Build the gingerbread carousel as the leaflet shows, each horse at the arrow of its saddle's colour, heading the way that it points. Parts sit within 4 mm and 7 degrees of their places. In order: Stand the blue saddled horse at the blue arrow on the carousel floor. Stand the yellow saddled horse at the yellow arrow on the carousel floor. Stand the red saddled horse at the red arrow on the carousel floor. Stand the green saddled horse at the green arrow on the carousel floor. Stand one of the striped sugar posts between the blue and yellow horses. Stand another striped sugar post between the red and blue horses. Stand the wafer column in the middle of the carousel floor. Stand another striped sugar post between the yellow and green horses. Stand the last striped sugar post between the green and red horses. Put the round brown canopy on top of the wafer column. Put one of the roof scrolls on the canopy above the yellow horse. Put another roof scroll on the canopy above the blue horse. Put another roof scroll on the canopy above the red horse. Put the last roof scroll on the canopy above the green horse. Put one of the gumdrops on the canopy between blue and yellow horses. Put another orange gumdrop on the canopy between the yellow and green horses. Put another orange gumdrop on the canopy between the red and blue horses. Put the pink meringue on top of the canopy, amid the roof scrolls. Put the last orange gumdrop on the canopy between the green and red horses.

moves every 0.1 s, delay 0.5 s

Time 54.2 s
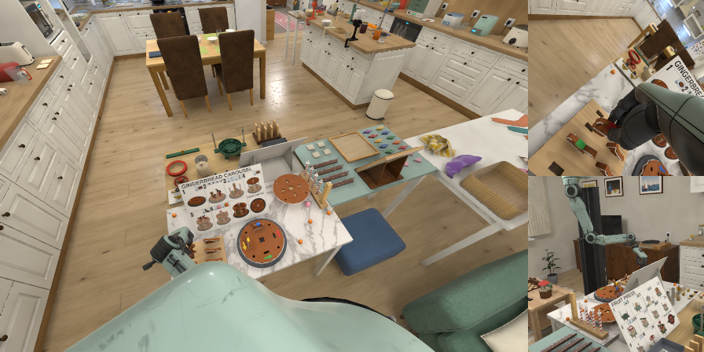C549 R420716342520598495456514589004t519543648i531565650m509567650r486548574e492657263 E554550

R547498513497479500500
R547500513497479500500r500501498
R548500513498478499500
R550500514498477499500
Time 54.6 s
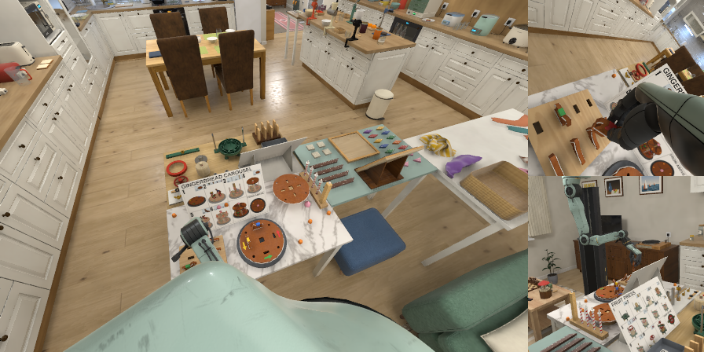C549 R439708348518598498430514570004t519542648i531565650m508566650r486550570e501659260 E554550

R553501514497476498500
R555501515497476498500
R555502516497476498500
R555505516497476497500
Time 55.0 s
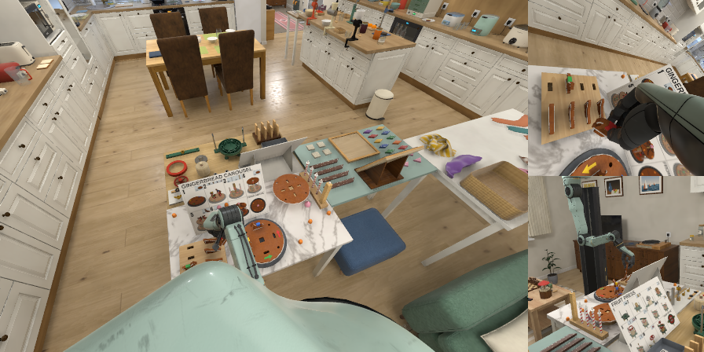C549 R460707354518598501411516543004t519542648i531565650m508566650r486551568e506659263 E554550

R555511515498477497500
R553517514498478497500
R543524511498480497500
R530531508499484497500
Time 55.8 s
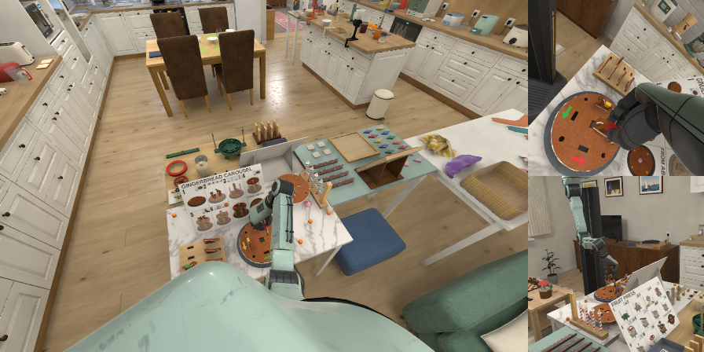C549 R507716367518598508406520473004t519542648i531565650m508566650r486551567e516650289 E554550

hold
hold
Rt505524491r500501500
hold
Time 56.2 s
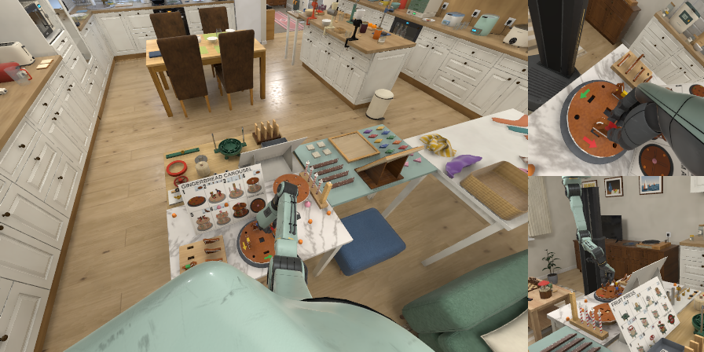C549 R512726368519598510410521462004t519542648i531565650m508566650r486551567e518647295 E554550

hold
R500503498501503498500
R501507497502506496500
R500507497501505497500
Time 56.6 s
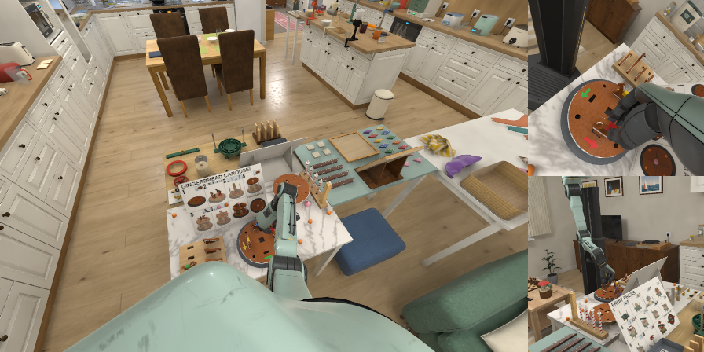C549 R511727368519598510410521462004t519542648i531565650m508566650r486551567e517647295 E554550

R500504499
R500503500501500500500
R500503500
R498502501
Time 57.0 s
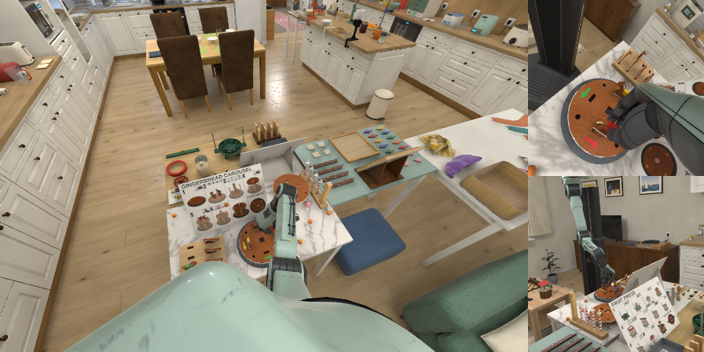C549 R512728368523597510409525467004t519542648i531565650m508566650r486552567e517648292 E554550

R496500502500500501500
R498499503499500504500
R502499502499501508500
R507500501500501512500
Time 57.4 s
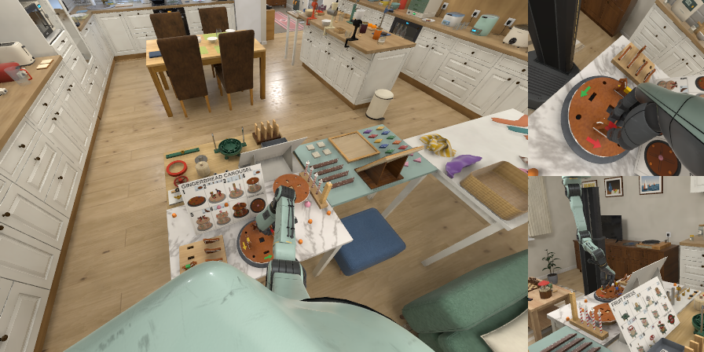C549 R511730368524597511409526468004t519542648i531565650m508566650r486552567e517649292 E554550

R510501499501501514500
R510502497503502513500
R509504496504502512500
R507506495504501509500
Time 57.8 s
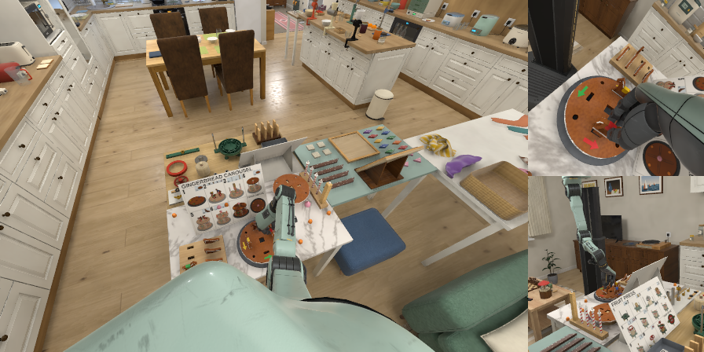C549 R511730369518598509407520469004t519542648i531565650m508566650r486552567e518647295 E554550

R505506497504500504500
R503506497502500501500
R502505498
hold
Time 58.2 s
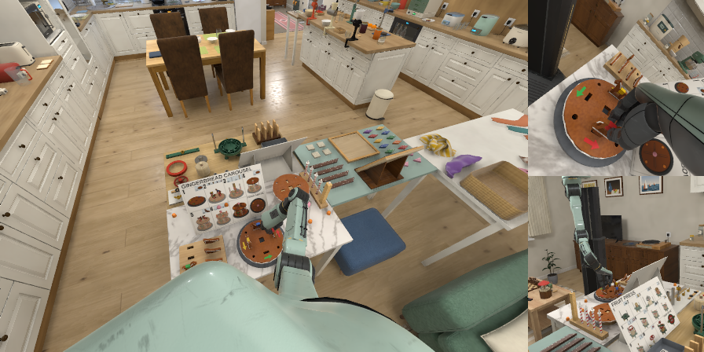C549 R513731369498599513404502471004t520542648i531565650m508566650r486552567e524646295 E554550

hold
hold
Rt503512496i498493497m500493496
Rt500499500i500499500m500499500
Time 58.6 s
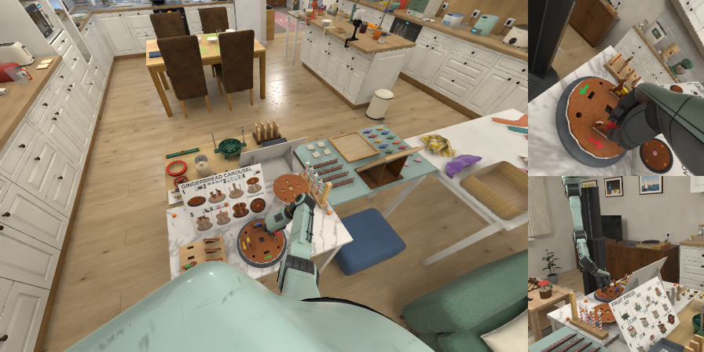C549 R515733368495599516404499471004t520542648i531565650m508566650r486552567e526647294 E554550

Ri500501500m500501500
hold
Rt500501500i500501500m500501500
Rt500499500i500501500m500501500
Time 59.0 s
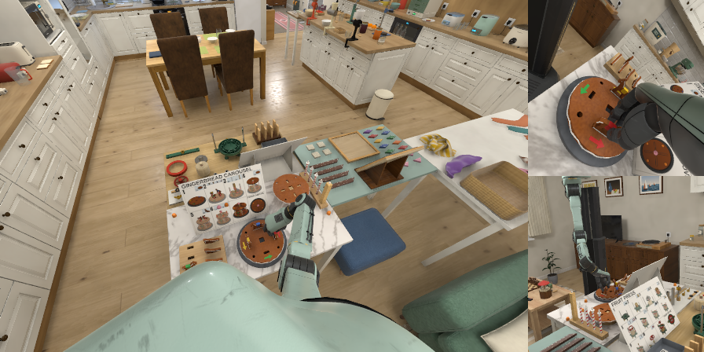C549 R515734368495599516404499471004t520542648i531565650m508566650r486552567e525647294 E554550

R500500499t500496500i500505500m500506500r500500501
Rt500492499i499512499m500511499r500498505
Rt500493500m500509500r500499506
Rt500497500i500506500r500499506
Rt500501500r500499506
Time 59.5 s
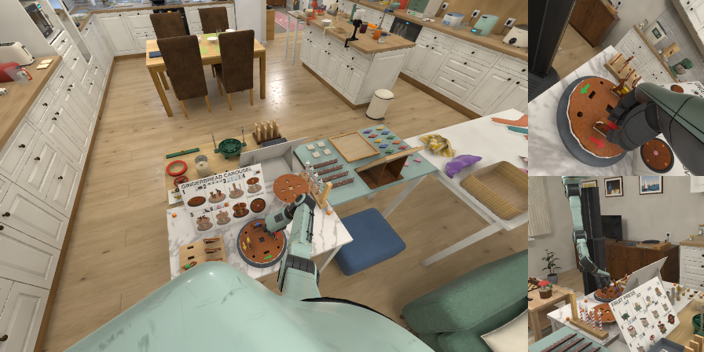C549 R515734368495599516404500471009t519540649i532567651m508568650r486552567e525647294 E554550

Rt500502500r500498505
Rr500498504
hold
hold
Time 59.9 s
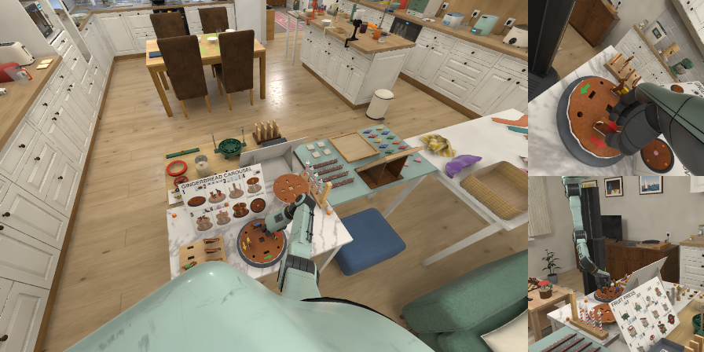C549 R515734368495599516404500471027t519532648i531578650m508578650r486551574e525647294 E554550

R500490499
R499479499
R495470497499503501500
R488467493498506501500
R471476487496512500500
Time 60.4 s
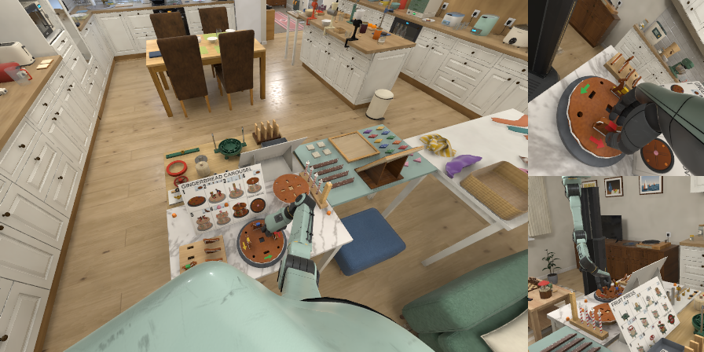C549 R515734368495599516404500471025t519534648i531578650m508578650r486548579e525647294 E554550

R454487481493519501500
R446494478492523502500
R445497477492524502500
R447499477492525503500
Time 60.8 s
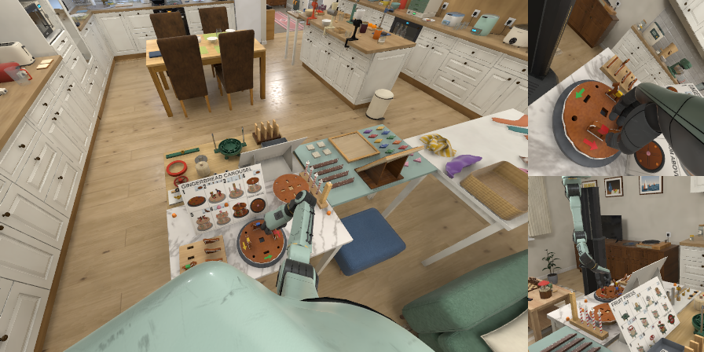C549 R513724367495599515403499475025t519534648i531578650m508578650r486548579e523650288 E554550

R449499477492526503500
R451498478493526504500
R452498479493525505500
R455499480493524505500
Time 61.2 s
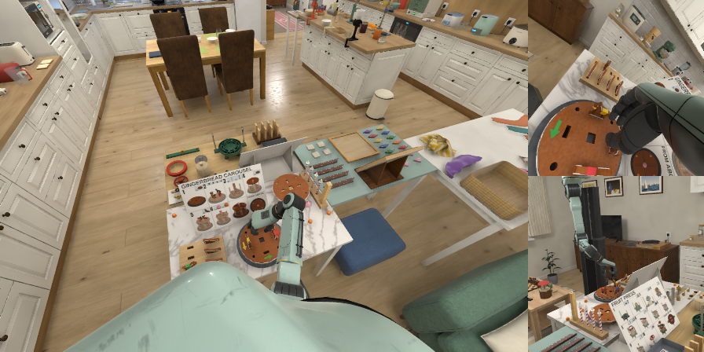C549 R493718359497600506400497504025t519534648i531578650m508578650r486548579e515657272 E554550

R457499481494523505500
R459499482495522505500
R462499482496520505500
R463499482496519505500
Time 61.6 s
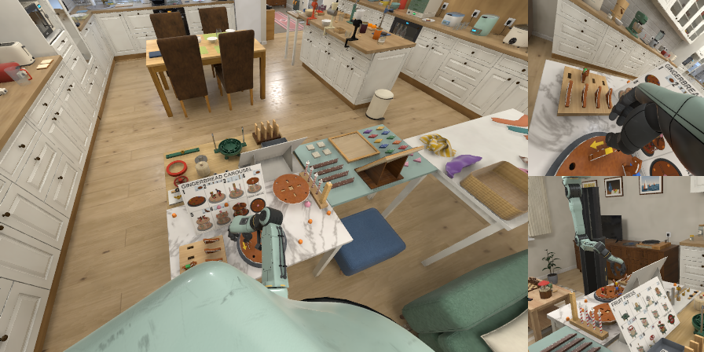C549 R470717350494600495409496542025t519534648i531578650m508578650r486548579e511660257 E554550

R464499483496518505500
R465499484496517505500
R465499484497516505500
R465500484497515505500
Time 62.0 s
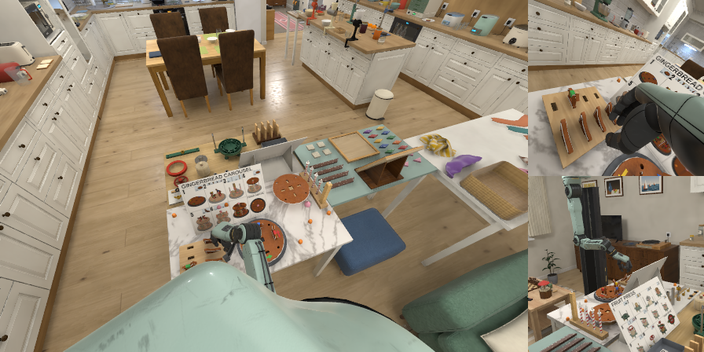C549 R451717342485598489429497571025t519534648i531578650m508578650r486548579e511660247 E554550

R464503483497514505500
R469506485498512504500
R481511490498508503500
R492511495499504502500
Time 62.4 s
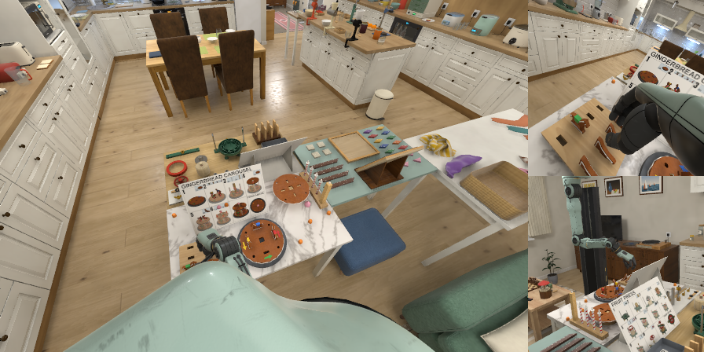C549 R435716335476596488451499587025t519534648i531578650m508578650r486548579e513660244 E554550

R499506498
R501501499500501501500
hold
hold
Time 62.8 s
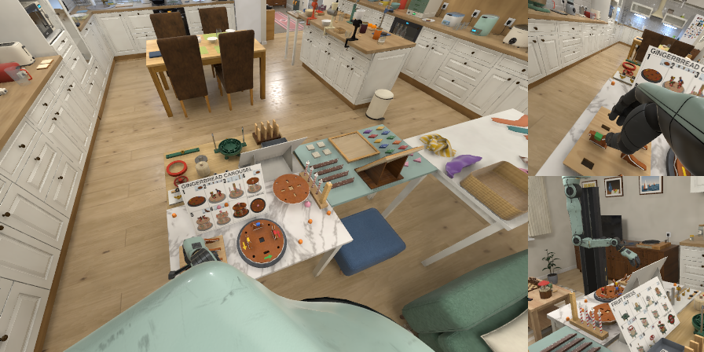C549 R420718329469594490470500595025t519534648i531578650m508578650r486548579e512660245 E554550

hold
hold
hold
R501508499
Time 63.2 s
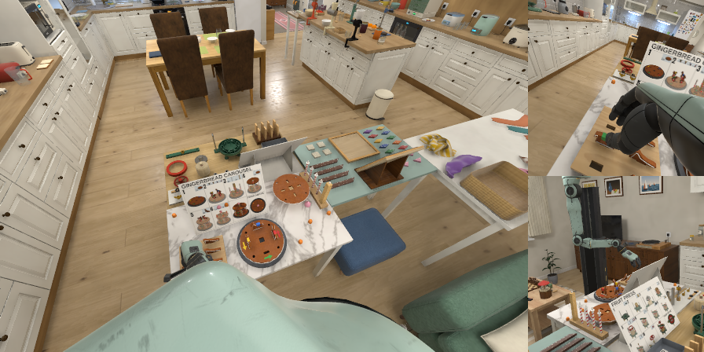C549 R419721328467594491472500596025t519534648i531578650m508578650r486548579e512660245 E554550

R501518499
R500524500
R501527500501499500500
R501524499
R501517499
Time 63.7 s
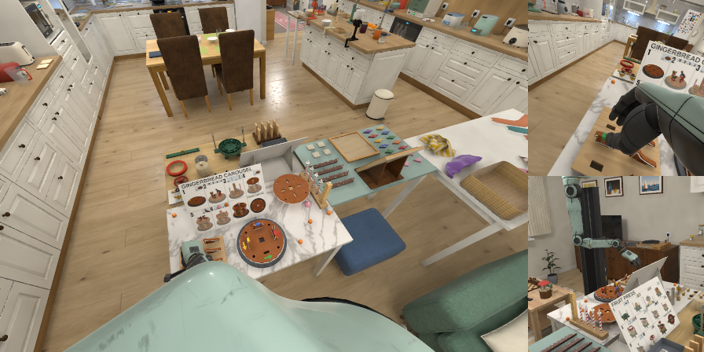C549 R419722328467594490472500596025t519534648i531578650m508578650r486548579e512660245 E554550

R501509499
hold
hold
Rt500501500i499498500m500498500
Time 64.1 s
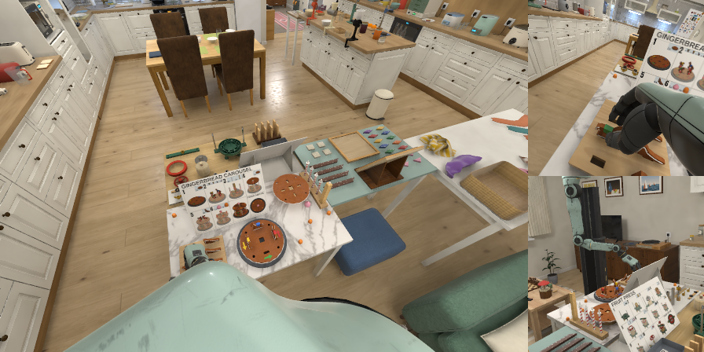C549 R419734328467594491471500596025t519534648i531578650m508578650r486548579e510660247 E554550

Rt500504500i500494500m500495500
Rm500495500
Rt500504500i500494500m500495500
Rt500504500i500494500m500495500
Rt500504500i500494500m500495500
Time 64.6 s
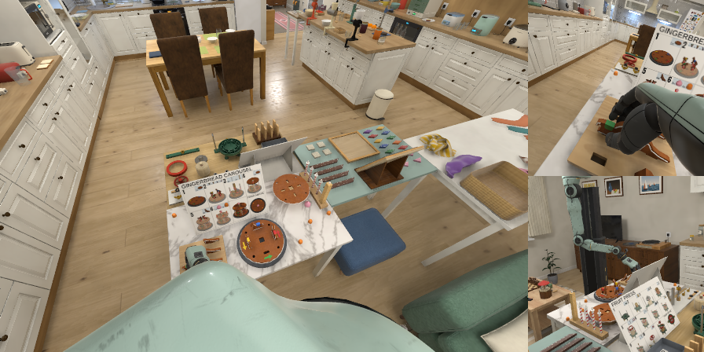C549 R419736328467594491471499596025t519534648i531578650m508578650r486548579e510660247 E554550

Rt500504500i500494500m500494500
Rt500501500i500494499m500494499
R500498499t500504499i499497499m500498499
R500491499t501515495i498494497m499495497r500501498
